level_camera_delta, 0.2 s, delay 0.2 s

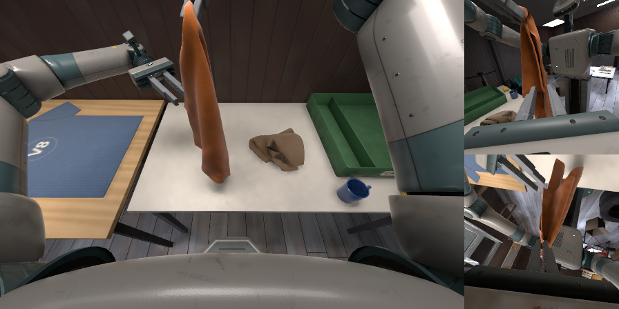R -76 88 370, -27 57 -77, 96 21 -18, 6. L -152 275 400, 70 13 -70, -71 0 -70, 29. Base. Head 0 54. Camera 637, 0 82 58, 100 0 0

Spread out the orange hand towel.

R500500500500500500499 L500500500 B500500500
